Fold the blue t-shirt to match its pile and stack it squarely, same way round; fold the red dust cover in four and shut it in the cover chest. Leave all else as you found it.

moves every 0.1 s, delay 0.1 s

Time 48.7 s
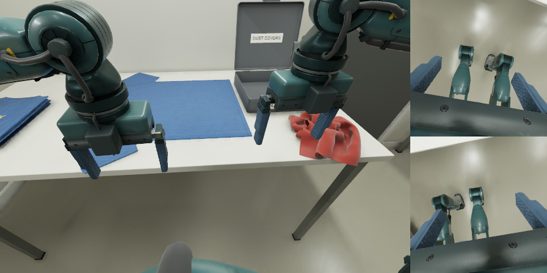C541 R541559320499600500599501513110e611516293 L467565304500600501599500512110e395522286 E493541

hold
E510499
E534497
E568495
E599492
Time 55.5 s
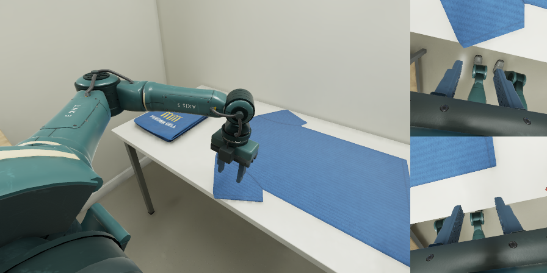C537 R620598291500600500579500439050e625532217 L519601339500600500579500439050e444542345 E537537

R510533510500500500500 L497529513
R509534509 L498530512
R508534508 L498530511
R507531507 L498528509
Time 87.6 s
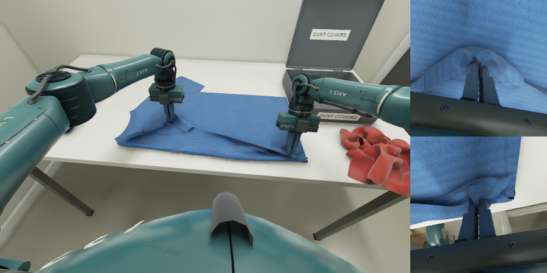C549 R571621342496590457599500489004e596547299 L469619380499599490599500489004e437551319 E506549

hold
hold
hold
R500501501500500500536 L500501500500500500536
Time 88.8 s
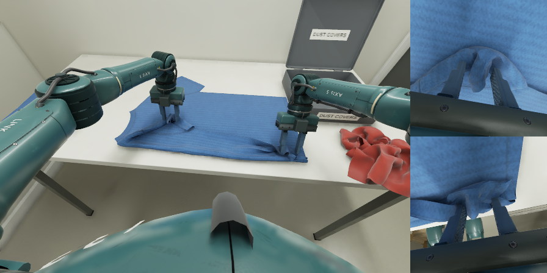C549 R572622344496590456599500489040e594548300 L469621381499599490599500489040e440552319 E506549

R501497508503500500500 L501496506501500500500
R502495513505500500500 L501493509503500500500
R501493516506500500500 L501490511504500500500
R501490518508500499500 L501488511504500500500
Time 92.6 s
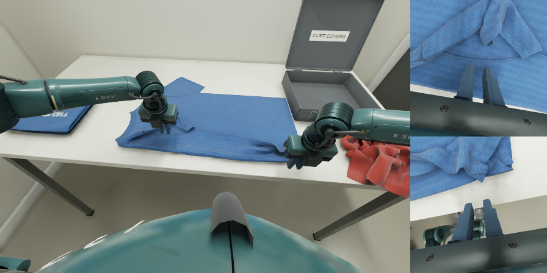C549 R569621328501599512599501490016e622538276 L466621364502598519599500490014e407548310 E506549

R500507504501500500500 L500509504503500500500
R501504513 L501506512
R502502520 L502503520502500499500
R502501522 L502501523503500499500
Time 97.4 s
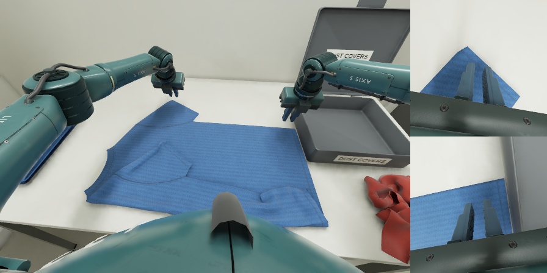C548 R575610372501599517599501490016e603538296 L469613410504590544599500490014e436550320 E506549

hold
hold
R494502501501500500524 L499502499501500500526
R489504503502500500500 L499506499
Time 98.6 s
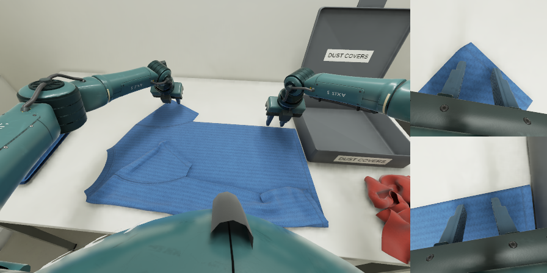C549 R567621376502597525599500490040e597543298 L467621409505587549599500490040e431554318 E506549

R500507502
L500501499
L500500500
hold
R500500500
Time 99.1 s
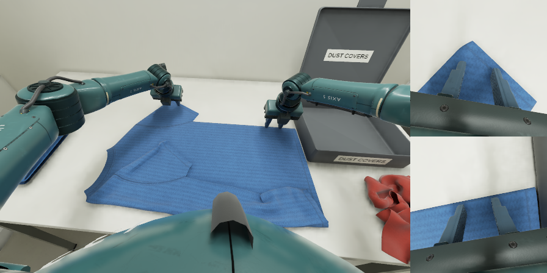C549 R567624376502597525600500490040e596545299 L467623409505587550599500490040e430555317 E506549

R500501500 L500501500
R500503500 L500502501
R500504501 L500503502
R500503501 L501503502
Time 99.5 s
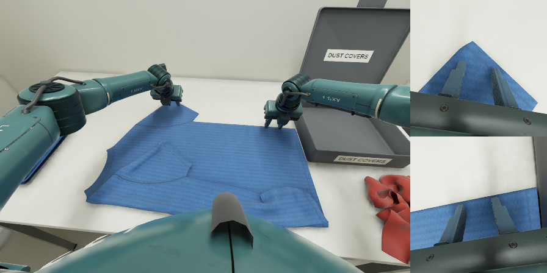C549 R567625376502597525600500490040e596546299 L467623409505587550599500490040e431555317 E506549

R500503501 L500503501
R500503501 L500502501
R500503501 L500502502
R500503501 L501503502
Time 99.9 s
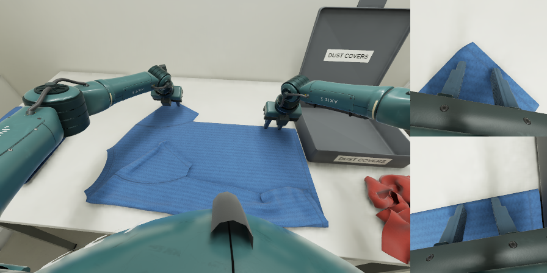C549 R567626377502597525600500490040e595547299 L467624410505587550599500490040e432556317 E506549

R500503501 L500503501
R500503501 L500502501
R500504500 L500502502
L500503502
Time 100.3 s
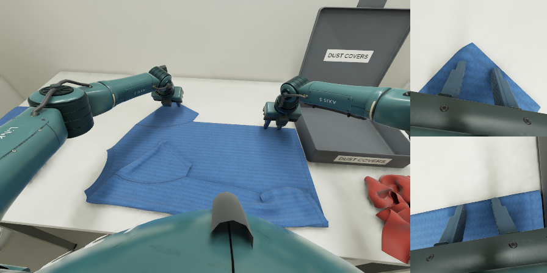C548 R567627377502597526600500490040e595547300 L467626410505587550599500490040e434557318 E506549

hold
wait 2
L500501501
L500502502
L501503502
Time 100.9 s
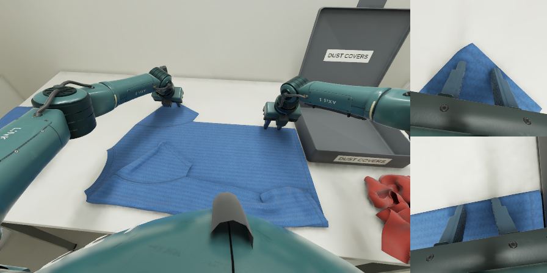C548 R567627377502597526600500490040e595547300 L467626411505587550599500490040e435557318 E506549

L501503502
L500504501
L500504501
hold
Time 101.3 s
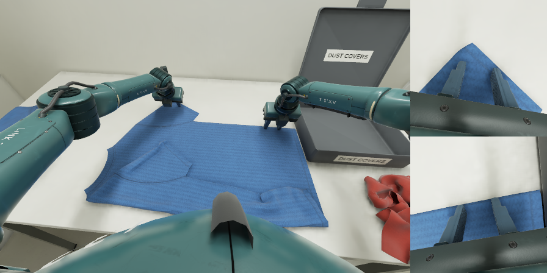C548 R567627378502597526600500490040e594548300 L467627412505586550599500490040e437558318 E506549

hold
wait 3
R500504500500500500490 L500504500500500500490
R499504500500500500490 L500504500500500500490
R499504500500500500490 L501505500499500501490
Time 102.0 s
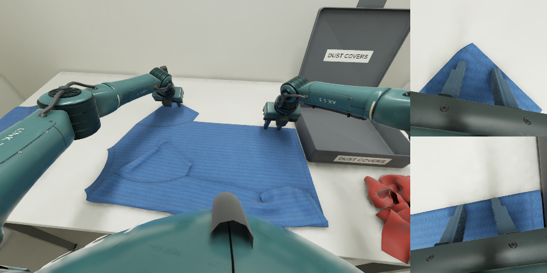C548 R567627378502597526600500490031e595548300 L468627412506586550599499490033e437558318 E506549

R499505500500500500490 L501505500499500501490
R499505500499500500490 L501505500499500500490
R499505500499500499490 L500505500500500500490
R499505500500500500492 L500505500500500501491
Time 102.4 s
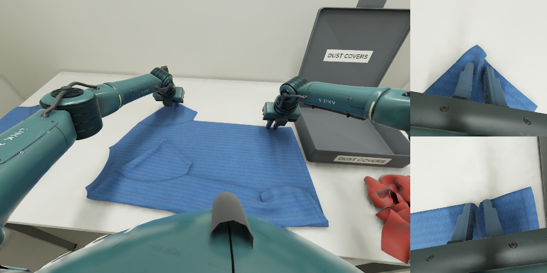C548 R566627378502597526599500490016e594548300 L468627412505586550599500490018e438558318 E506549

R499504500500500500494 L500505500499500501495
hold
R499505500 L501505499
hold
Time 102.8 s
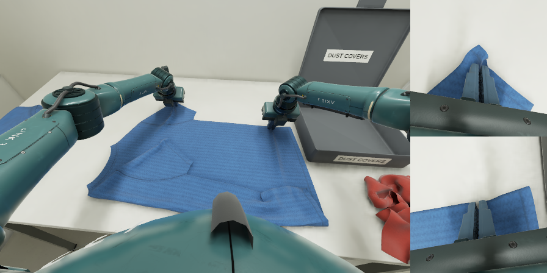C548 R566627378503596526599500490004e594548300 L468627412505586550599500490003e439558318 E506549

R499505500 L501506500
R498505500 L502506500
L502506499
R498505499
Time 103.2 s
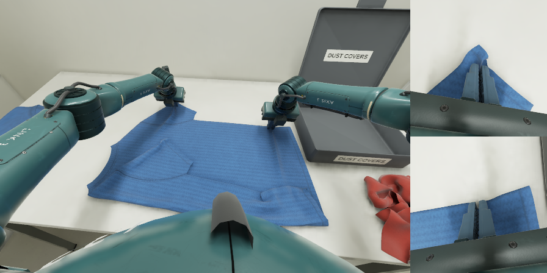C548 R566627378503596526599500490004e594548300 L469627412505586550599500490003e439558318 E506549

R498505499 L502506499
R498505500
R498505500 L502506499
R498505500 L502506499
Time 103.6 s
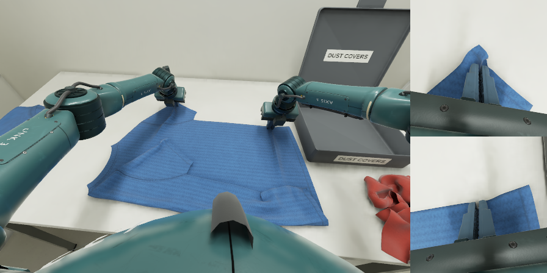C548 R565627378503596527599500490004e593548300 L469627412505586550599500490003e440558318 E506549

R498505500
R498505500 L502506499
R498505499 L502506499
R498505499 L502506499
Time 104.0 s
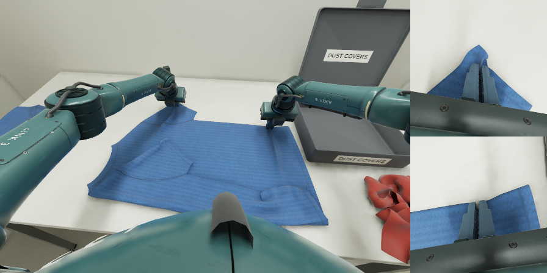C548 R565627378503596526599500490004e593548301 L470627412505586550599500490003e440558318 E506549

R498505500 L502506499
R498505500 L503506499
R498505500
R498505500 L502506499
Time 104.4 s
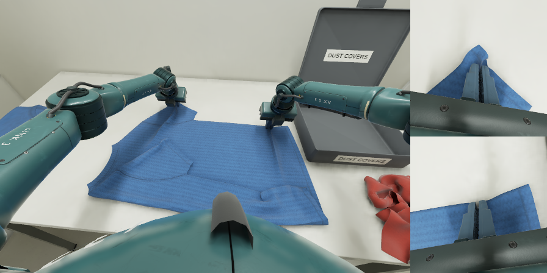C548 R564627378503596526599500490004e593548301 L471627412505586550599500490003e441558318 E506549

R497505500 L502506499
hold
hold
R499505499
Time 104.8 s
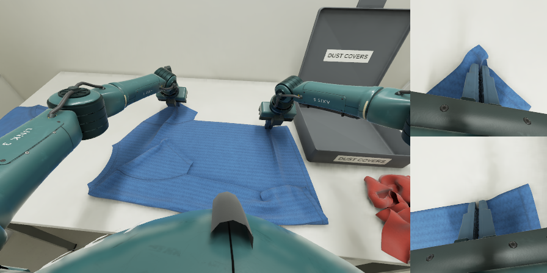C548 R563627378503596527599500490004e592548301 L471627412505586550599500490003e441558318 E506549

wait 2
R499504499 L501504498
R499503499 L501501497
R499501499 L500497497
R499498498500500500500 L500493497
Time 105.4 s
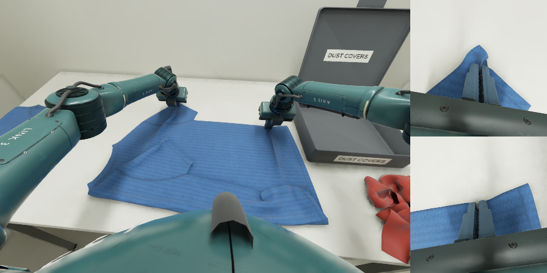C548 R563627378503596526599500490004e592548301 L471627411505587550599500490003e440558318 E506549

R499496498501500500500 L500488496
R500493498 L500485495
R500491497501500500500 L500483493
R499490497502500500500 L500481492
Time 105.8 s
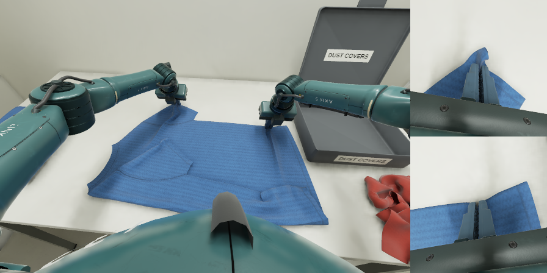C549 R563625377503596527599500490004e594546300 L471622409505587550599500490003e434555318 E506549

R499491496502500500500 L499478490500500499500
R499491495503500500500 L499477487501500499500
R499490493504500500500 L499476485
R499490492503500500500 L499476483501500500500
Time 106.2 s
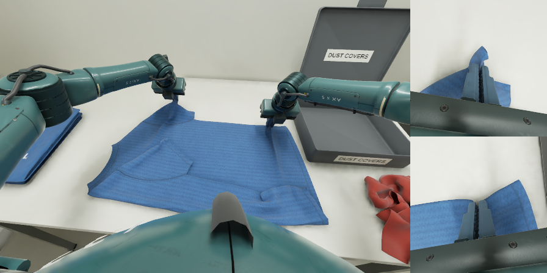C549 R562621375503595530600500490004e597543298 L471612405505586551599500490003e425549317 E506549

R499491491503500500500 L499477481502500500500
R499492491504500500500 L498480480
R499493491504500500500 L499481479501500499500
R499493490503500499500 L499483478501500499500
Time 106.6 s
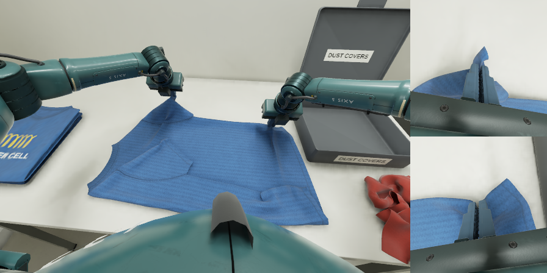C549 R562617371503593536600501490004e602540295 L470602397505585553599500490003e415543315 E506549

R499494490503500499500 L498485477502500500500
R499495489503500500500 L498487475502500500500
R499495488504500500500 L498488472502500500500
R499495488504500500500 L497489471502500500500
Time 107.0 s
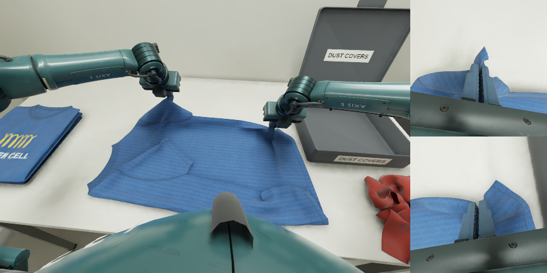C549 R561614367504591540600500490004e606538292 L470595386506583555599500490003e407539311 E506549

R498496488504500500500 L497490470502500500500
R498497488504500499500 L497491469503500499500
R499498488503500499500 L497493469503500499500
R499498488503500500500e505496495 L497496471502500500500
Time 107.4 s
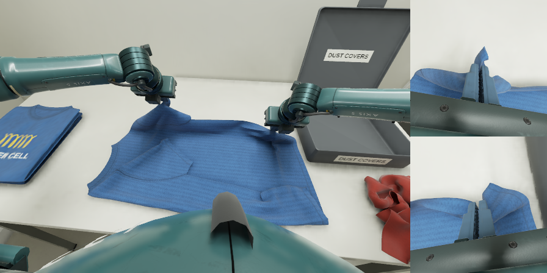C549 R561612361505589546600500490004e610537289 L468590373506580559599500490003e398538306 E506549

R499500489504500500500 L498500473501500500500
R499501489504500500500 L498504473501500500500
R499502489503500500500 L497507473501500500500
R499503489503500500500 L497510473501500500500
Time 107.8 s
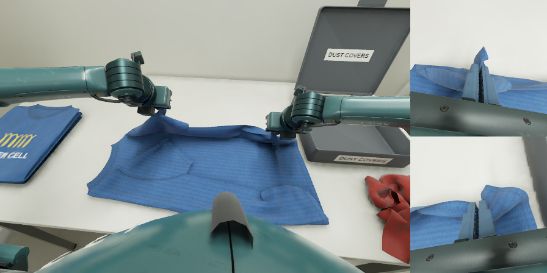C549 R560612356505586551600500490004e613536287 L467589360507579562599500490003e393538301 E506549

R499504490503500500500 L497512474501500500500
R499504490503500499500 L498513475501500500500
R499505491504500499500 L498514477
R499505492504500500500 L498515477e497505496
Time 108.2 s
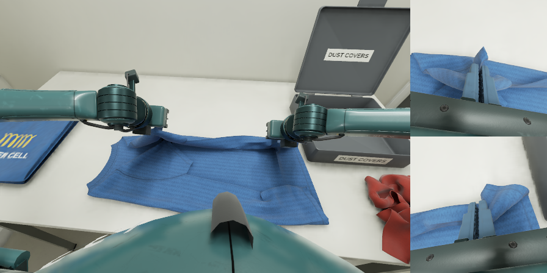C549 R560613351505584555600500490004e615537285 L466594349507577563599500490003e389541298 E506549

R499506492503500500500 L498518477500500500500
R499507492503500500500 L498520478
R499508492504500500500 L498521481
R499507493504500500500 L499521483
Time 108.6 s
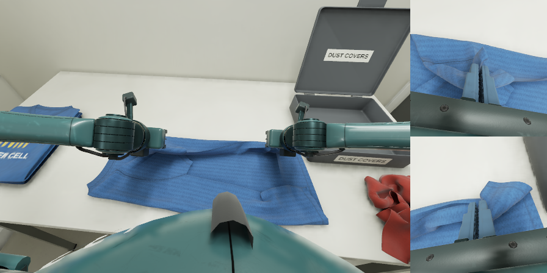C549 R560616348506581559600500490004e616541283 L465602339507577563599500490003e388545296 E506549

R499507494503500500500 L499521485
R499506496 L499519489
R500506496501500500500 L499518492
R500505496502500500500 L499516494
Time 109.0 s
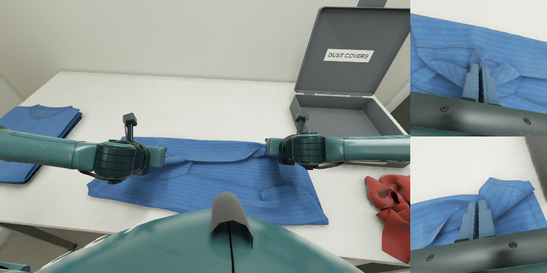C549 R559619345506578563600501490004e617544282 L464611333507577563600500490003e388550295 E506549

R500504497 L499514495
R499503498 L500511496
R499502499501500499500 L500508498e503497504
R500502499 L500506499e506491508
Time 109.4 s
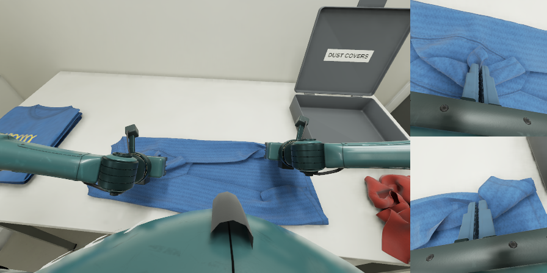C549 R559621344506577564600501490004e617545282 L464617330506577563600500490003e388553294 E506549

Le503494505
hold
hold
hold
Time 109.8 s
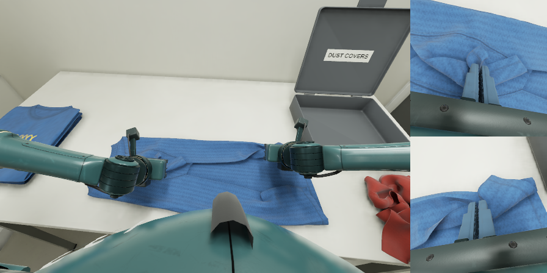C549 R559622344506576565600500490004e617546282 L464619330507577563600500490003e390551296 E506549

hold
R500500500500500500521 L499500500500500500521
R500500499 L499501499
R500500498
R500500498499500501500
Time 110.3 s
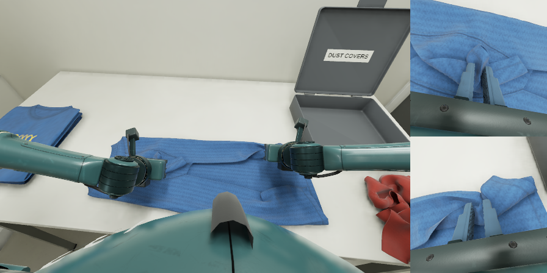C549 R559622343506576565600500490020e617546282 L464619330507577563600500490018e389551296 E506549

R500500498 L500500499
hold
R500500499 L499501499499500501500
R500499498499500500500 L499500499
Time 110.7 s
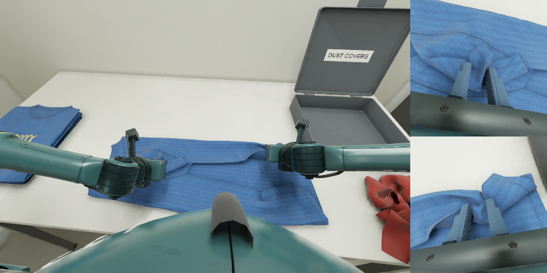C549 R559622343506577564600501490025e617546281 L464619330506578563600500490024e389551296 E506549

R500497497498500500500 L500497498499500500500
R500494496497500500500 L500494497497500500500
R499490493495500500500 L500490496495500501500
R500487493492500500500 L500486496493500501500
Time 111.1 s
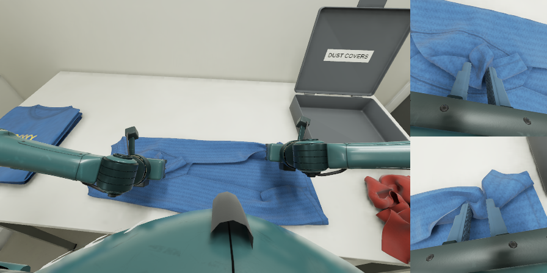C549 R559620341506579561600500490025e618544281 L463617328506580560599500490024e389550296 E506549

R501485497491500500500 L499485498491500501500
R501485500490500501500 L499486501491500501500
R502486506490500501500 L500487506491500501500
R504486511490500501500 L501487511490499501500
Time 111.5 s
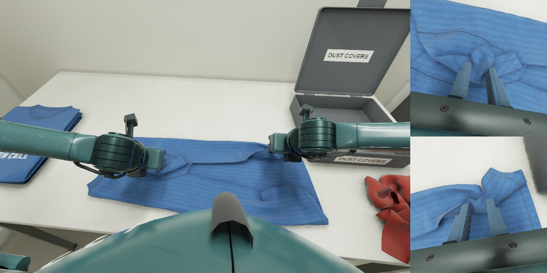C549 R559613340505587550600500490025e618538281 L463611328505587550599501490024e388545296 E506549

R505487515490500501500 L501488515490499501500
R506489518490500501500 L501489517491500501500
R505492518490500500500 L501493517491500501500e507488508
R505496518490500500500 L501496517491500501500
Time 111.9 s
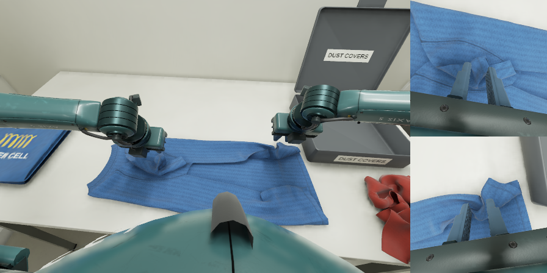C549 R561608347503593536599500490025e616533283 L464606334503593536599501490024e390539298 E506549

R505499518490500501500 L501498518492500500500
R505501518491500501500 L501500518493500500500
R505503519491500501500 L500501519494500501500
R505505519491500501500 L500502520494500501500
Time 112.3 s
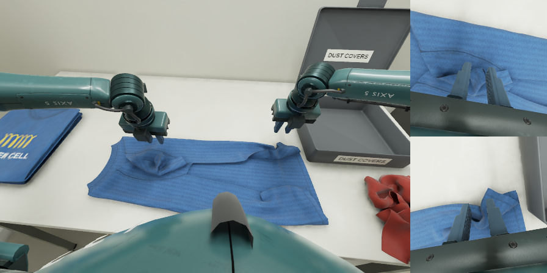C549 R563607355502597522600500490025e611532288 L464606342503597525599500490024e394537302 E506549

R505506519492500500500 L500504520494500501500
R504507518493500500500 L500505518494500501500
R502506514495500501500 L501504514496500500500
R502505508497500501500 L500503510498500500500
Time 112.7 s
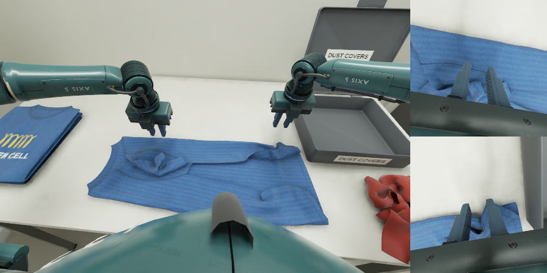C549 R565610363501599510600501490025e603535295 L464607350501599516599500490024e399537306 E506549

R501503503
R500501501 L500501501
hold
L500500500
R501500500500500500491 L500500500500500500489
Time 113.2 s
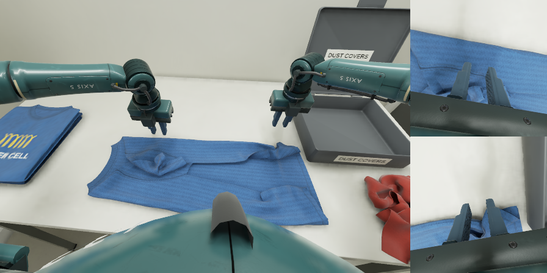C549 R565611365500600509600501490025e601537297 L464608352501599514599500490024e400538307 E506549

R501503501 L500502500
R501506502499500499500 L501505500499500500500
R501510502 L502508500
R501513502499500500500 L503511500498500500500
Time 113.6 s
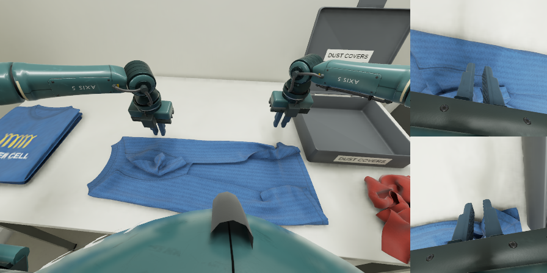C549 R566612365501600508600500490016e600538297 L465609352501599514599500490013e401538307 E506549

R502516502 L503513500
R502517502499500500500 L503514500498500501500
R502518502498500500500 L503515500497499501500
R501517502 L503515500497500500500
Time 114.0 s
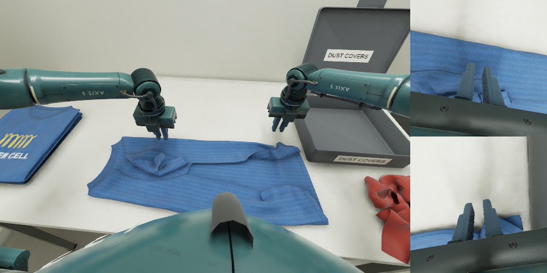C549 R567619366501600506600500490016e598542298 L466615352500599510599501490013e403541309 E506549

R501514501499500500500 L502513500497500500500
R501510500498500499500 L502510499497500500500
R500505497498500500500 L501507497497500500500
R499501493498500500500 L499505493497500500500
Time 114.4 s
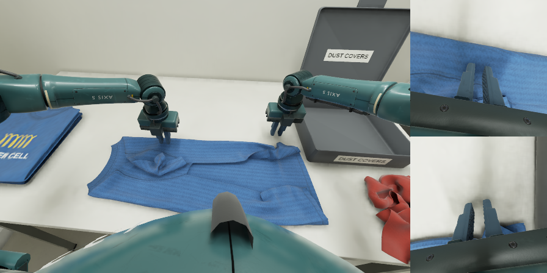C549 R567625366501600503600500490016e595546299 L467621352501600505600500490013e406544310 E506549

R498497485498500500500e508492497 L498502486497500501500
R498496478 L498502479497500501500e493498496
R498497475498501500500 L498501476497500500500e491496495
R498498476497501500500 L498501476497500500500
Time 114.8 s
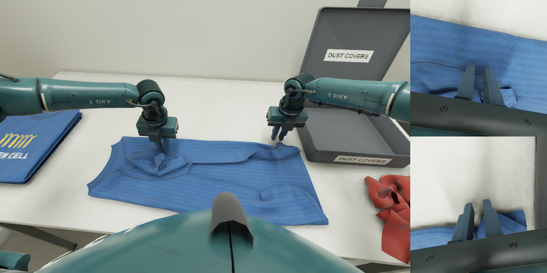C548 R566624358501600500599499490016e600542297 L466622344500600501599500490013e404544309 E506549

R498499478497500501500 L497501477497499500500
R498498479497500501500 L497501477496500500500
R498499479496500500500 L498501477496500500500
R498500479496500500500 L498500478497500500500
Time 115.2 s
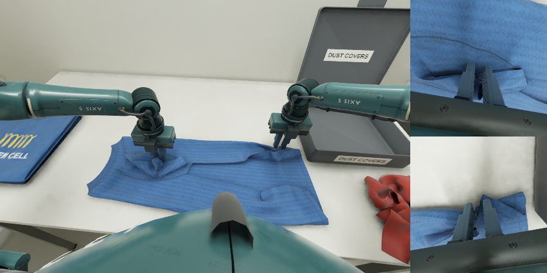C549 R565623349500600496599500489016e604541294 L465622335500600496600500490013e401544307 E506549

R498500479497500501500 L497500477497500501500
R498499480497500501500 L497500477496500501500
R498499479496500500500 L498501477496500500500
R499500479497500500500 L498501478497500500500
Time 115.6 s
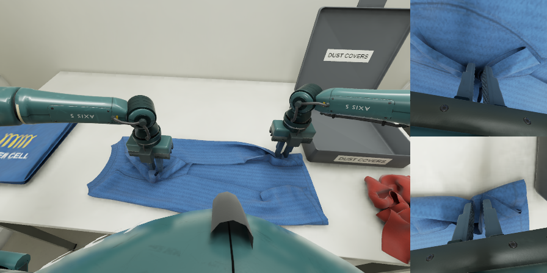C549 R564623340499600491599500490016e608540291 L464622325499600491600500490013e398544305 E506549

R499500478497500500500 L498500478497500500500
R499501477497500500500 L498500477497500500500
R499501478497500501500 L498500477496500500500
R499501479497500501500 L498500479496500501500
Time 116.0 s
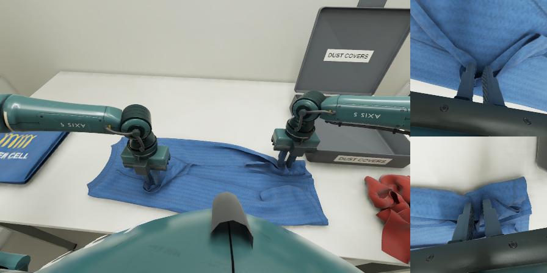C549 R564624330499599487599499490016e611540288 L463622315499599487600500490013e395545303 E506549

R499500481496500500500 L499500482497500501500
R499499483497500500500 L499500484498500500500e498499498
R499494485 L498495487498500500500e497495498
R499488487e506491495 L499489489
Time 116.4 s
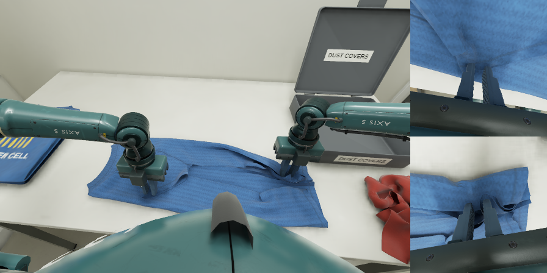C549 R563623322499599483599499490016e614540285 L462622307498599483600500490013e394545301 E506549

R499482490499500500500 L499484491
R499479492 L499481494
R499480494 L500482496
R499483496 L500484497
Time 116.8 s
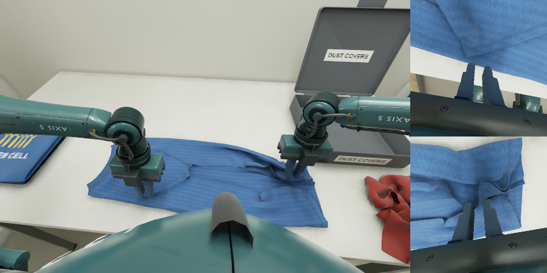C549 R563615318499598483599499490016e617535282 L462615303498598483600500490013e392542300 E506549

R500487497 L500488498
R500491498 L500492499
R500495499 L500496499
hold
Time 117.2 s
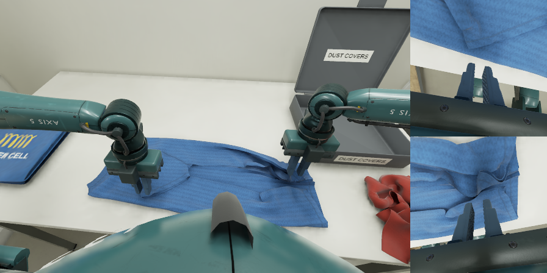C549 R563610316499598482599500490016e618533281 L462610303498598483600500490013e391539299 E506549

hold
B499500499
B499500493
B498499481
B496499468
